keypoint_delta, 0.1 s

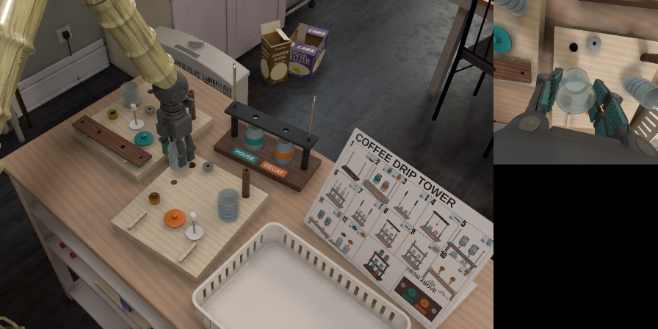R -169 1073 1004, 0 100 0, 71 0 -70, 54. Base. Camera 2089, 1 75 67, 100 -2 0

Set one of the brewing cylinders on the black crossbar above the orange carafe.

R550475517505500493496500507 B500500500
